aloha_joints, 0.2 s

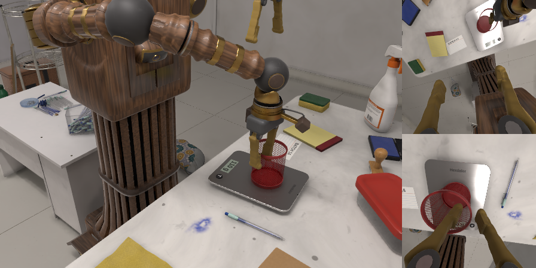R joints 106 3 52 66 -58 -65 52, 545 -32 104, -1 0 -100, 0 -100 0, 28. L joints 161 3 24 99 -12 -65 27, 425 122 346, 0 0 -100, 0 -100 0, 100. Torso joints 335. Camera 914 -640 591, -58 63 -52, 73 68 0
[2.817, 0.052, 0.420, 1.729, -0.205, -1.128, 0.474, 1.00, 1.846, 0.047, 0.913, 1.160, -1.021, -1.133, 0.899, 0.28, 0.335]

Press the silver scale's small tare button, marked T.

[2.817, 0.051, 0.420, 1.730, -0.205, -1.127, 0.474, 1.00, 1.864, 0.056, 0.927, 1.173, -1.022, -1.150, 0.905, 0.28, 0.335]
